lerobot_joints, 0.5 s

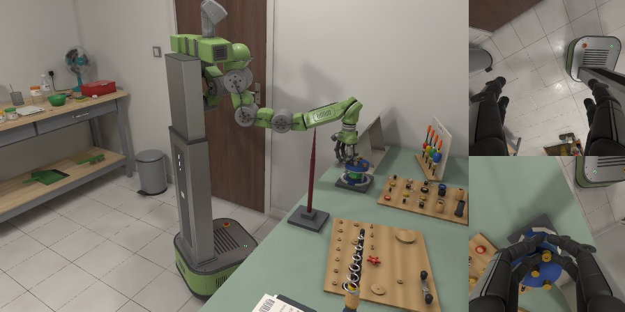R joints 45 14 57 42 59 -147 -72, 442 -553 128, 0 0 -100, 5 100 0, 4, tips 18 -12 145, 18 8 144, -18 14 146, -18 -16 146. L joints 99 -60 96 77 118 150 109, 37 471 124, 0 0 -100, 0 -100 0, 126, tips 18 74 147, 18 -74 147, -18 -74 147, -18 74 147. Torso joints 699. Base. Camera -688 -1599 820, 42 81 -41, 88 -48 -3
{"right_j1.pos": 44.5, "right_j2.pos": 13.6, "right_j3.pos": 56.6, "right_j4.pos": 41.9, "right_j5.pos": 59.5, "right_j6.pos": -146.9, "right_j7.pos": -72.4, "right_grip.pos": 3, "right_thumb_x.pos": 18.5, "right_thumb_y.pos": -11.9, "right_thumb_z.pos": 145.3, "right_index_x.pos": 18.4, "right_index_y.pos": 7.9, "right_index_z.pos": 144.4, "right_middle_x.pos": -18.4, "right_middle_y.pos": 14.2, "right_middle_z.pos": 145.6, "right_ring_x.pos": -18.4, "right_ring_y.pos": -15.9, "right_ring_z.pos": 146.4, "left_j1.pos": 99.1, "left_j2.pos": -59.6, "left_j3.pos": 96.2, "left_j4.pos": 76.9, "left_j5.pos": 118.0, "left_j6.pos": 150.1, "left_j7.pos": 109.0, "left_grip.pos": 100, "left_thumb_x.pos": 18.4, "left_thumb_y.pos": 74.0, "left_thumb_z.pos": 146.6, "left_index_x.pos": 18.4, "left_index_y.pos": -74.1, "left_index_z.pos": 146.5, "left_middle_x.pos": -18.4, "left_middle_y.pos": -74.1, "left_middle_z.pos": 146.5, "left_ring_x.pos": -18.4, "left_ring_y.pos": 74.1, "left_ring_z.pos": 146.5, "t1.pos": 698.9, "forward.pos": 0.0, "left.pos": 0.0, "turn_left.pos": 0.0}

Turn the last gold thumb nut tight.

{"right_j1.pos": 44.5, "right_j2.pos": 13.6, "right_j3.pos": 56.7, "right_j4.pos": 41.9, "right_j5.pos": 59.5, "right_j6.pos": -147.0, "right_j7.pos": -72.4, "right_grip.pos": 4, "right_thumb_x.pos": 18.5, "right_thumb_y.pos": -10.9, "right_thumb_z.pos": 144.7, "right_index_x.pos": 18.4, "right_index_y.pos": 7.0, "right_index_z.pos": 144.0, "right_middle_x.pos": -18.4, "right_middle_y.pos": 9.3, "right_middle_z.pos": 144.1, "right_ring_x.pos": -18.4, "right_ring_y.pos": -8.1, "right_ring_z.pos": 143.9, "left_j1.pos": 99.1, "left_j2.pos": -59.6, "left_j3.pos": 96.2, "left_j4.pos": 76.9, "left_j5.pos": 118.0, "left_j6.pos": 150.1, "left_j7.pos": 109.0, "left_grip.pos": 100, "left_thumb_x.pos": 18.4, "left_thumb_y.pos": 74.0, "left_thumb_z.pos": 146.6, "left_index_x.pos": 18.4, "left_index_y.pos": -74.1, "left_index_z.pos": 146.5, "left_middle_x.pos": -18.4, "left_middle_y.pos": -74.1, "left_middle_z.pos": 146.5, "left_ring_x.pos": -18.4, "left_ring_y.pos": 74.1, "left_ring_z.pos": 146.5, "t1.pos": 698.9, "forward.pos": 0.0, "left.pos": 0.0, "turn_left.pos": 0.0}
